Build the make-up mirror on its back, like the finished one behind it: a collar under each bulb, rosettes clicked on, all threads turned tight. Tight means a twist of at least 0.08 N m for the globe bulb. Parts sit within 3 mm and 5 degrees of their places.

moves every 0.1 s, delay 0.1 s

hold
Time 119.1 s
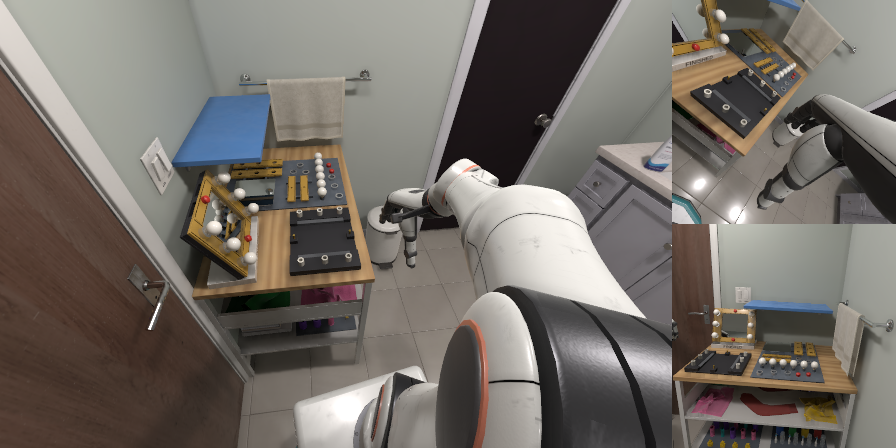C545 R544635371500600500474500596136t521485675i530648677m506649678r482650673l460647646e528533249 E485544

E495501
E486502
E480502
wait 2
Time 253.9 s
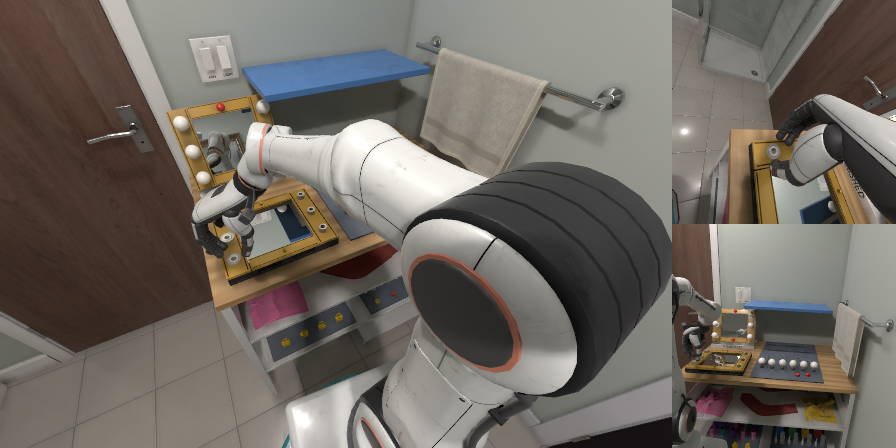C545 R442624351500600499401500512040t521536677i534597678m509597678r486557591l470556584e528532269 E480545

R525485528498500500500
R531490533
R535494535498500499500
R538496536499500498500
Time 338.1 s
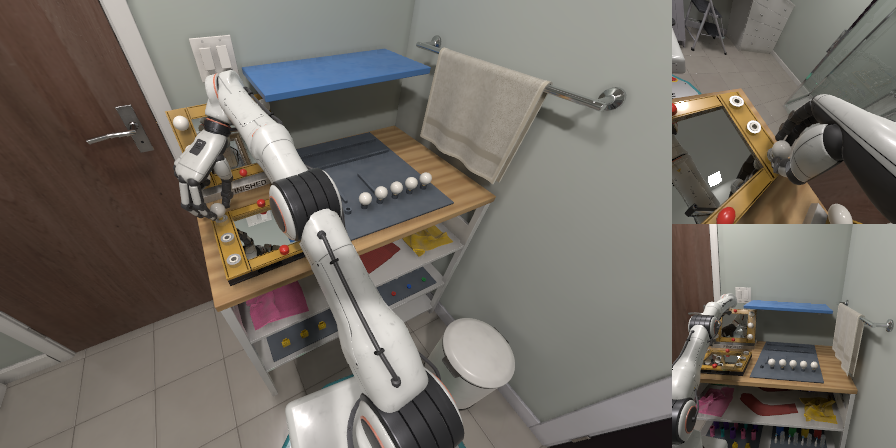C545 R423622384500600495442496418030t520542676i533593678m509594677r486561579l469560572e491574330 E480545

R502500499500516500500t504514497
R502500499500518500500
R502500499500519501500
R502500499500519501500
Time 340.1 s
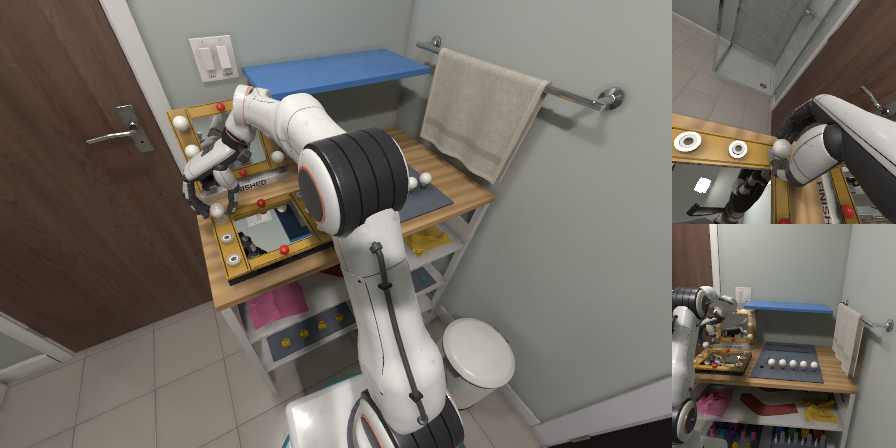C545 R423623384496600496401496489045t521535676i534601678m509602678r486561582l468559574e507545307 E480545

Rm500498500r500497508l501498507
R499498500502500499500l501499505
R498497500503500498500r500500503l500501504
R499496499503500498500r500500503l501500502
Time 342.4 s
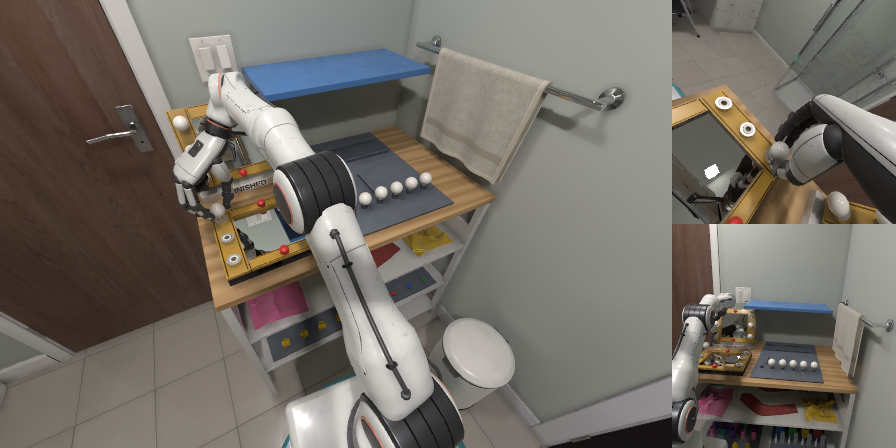C545 R422622384501600500421501438031t521538677i534590678m509590677r486557593l470556584e497558320 E480545

R501499500501538501500t503525493i499490497m499491496r500500496l501501496
R501498499501540501500i498489497m499490497r500500496l501501496
R501498499501540501500r500500496l501501496
R501498500502539501500m500491497r500500496l500501497
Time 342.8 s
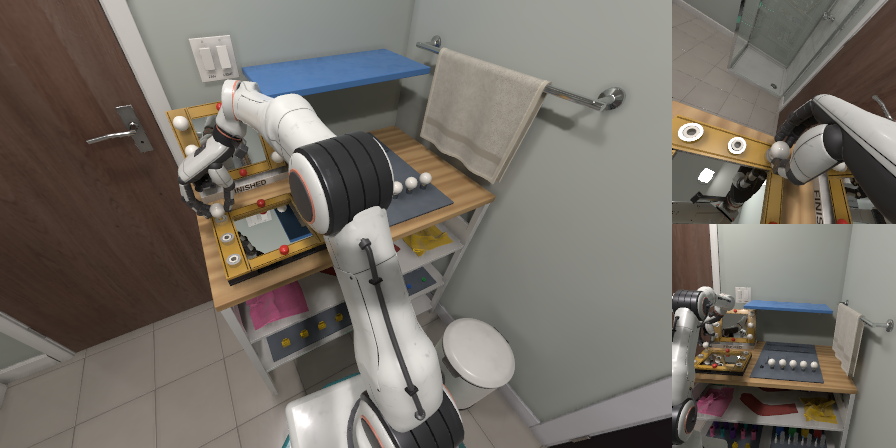C545 R422622384501600498400501492028t520540676i534590678m509589677r486557588l470557578e506545306 E480545

R502498500502536501500r499501496l500501497
R502498500502531501500r499501496l500501497
R501498499502528500500
R502499499502527500500t504523494r500501497l500501497
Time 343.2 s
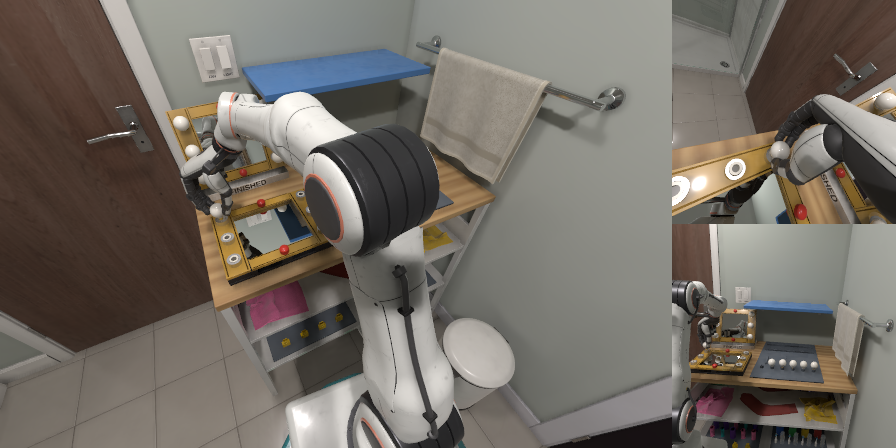C545 R422622385500600499406500535028t521540676i534590678m509589677r486558583l470558575e511539296 E480545

R502499500501526500500
R502499500501524499500r500502498
R501499499501523499500
R501499499501523499500
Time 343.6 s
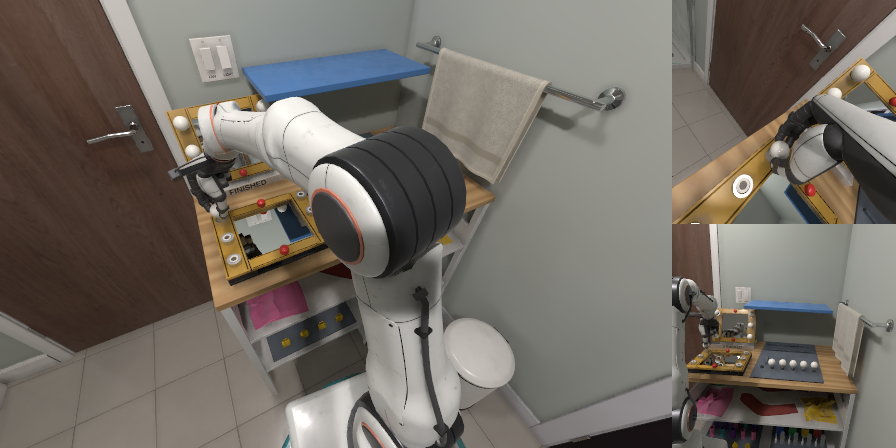C545 R422622385500600499430500571028t522540677i534590678m509589677r486559580l469559572e513536287 E480545

R502499499501524499500r499502499
R502499499501524499500
R502499499500524499500
R501499500500524499500
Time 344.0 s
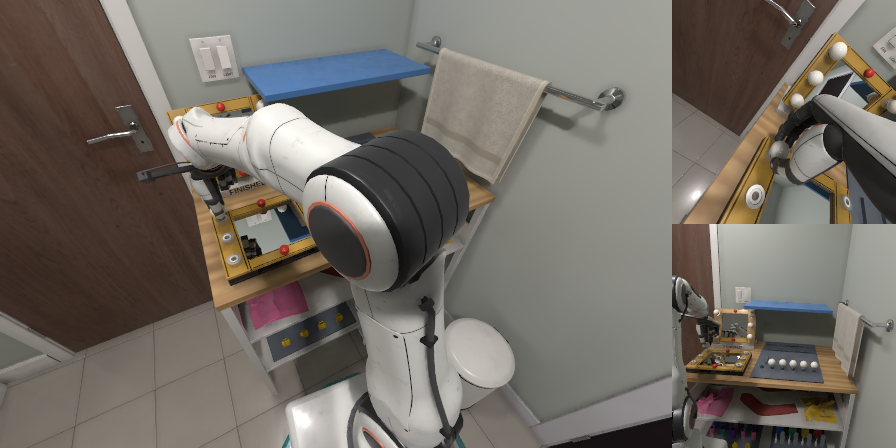C545 R422622385499600499460500592028t522540677i534590678m509590678r485561580l469559572e512536285 E480545

R502499500500528499500
R502499500501535499500
R502499500501540499500
R502499500500542499500
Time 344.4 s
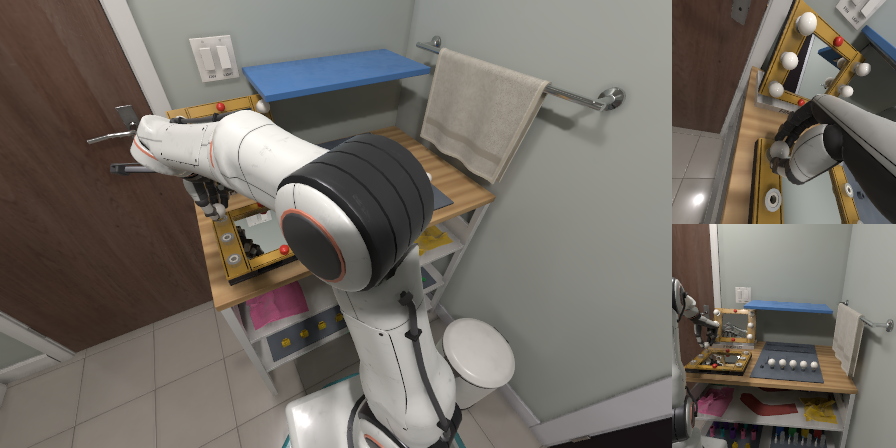C545 R422622385499600500511500599028t522540677i534590678m509589677r485561580l469559572e504538287 E480545

R502499500499542498500t501519495i498490497m499492497
R502498500499539498500t500508498i499496499m500497499
R502498500500533499500t500500499i500501500m500501500
R502499499500520499500t500499500m500502500
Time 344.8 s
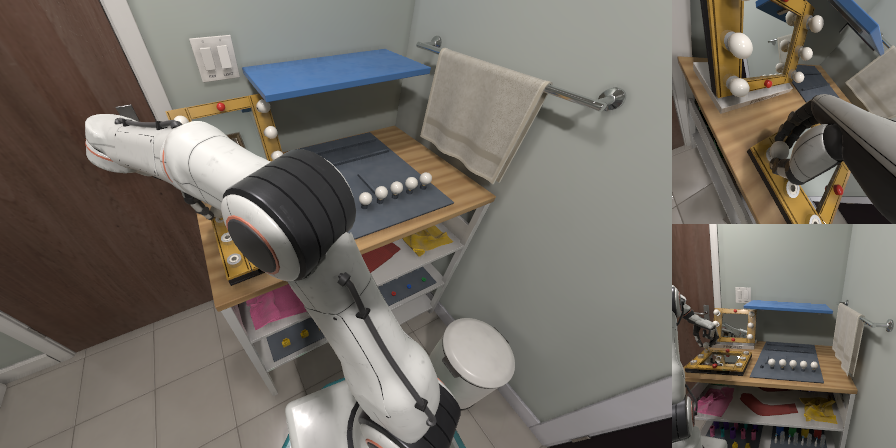C545 R422622384499600501559500581030t522539677i534590678m509589678r485561580l469559572e493545293 E480545

R502499499499508499500i500502500m500502500
Rt500499500i500503500m500503500
Rt500497500i500505500m500505500r500500501l500500501
R501499500t500492500i500510500m500510500r500498506l500499502
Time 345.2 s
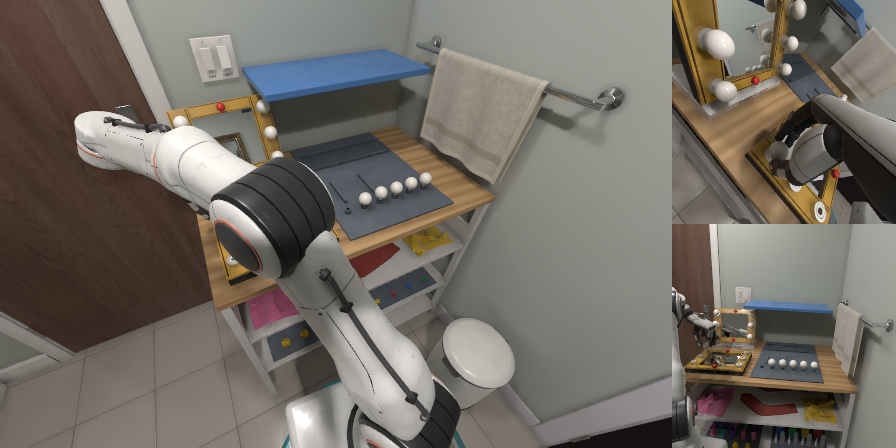C545 R423622384500600500569500573037t522535677i534594678m509593678r485561580l469559573e488549296 E480545

Ri500508500r500498505l501497507
Rt500498500i500504500r500498509l501498505
Rl502497505
R501499500500490500500r500499507l501498504
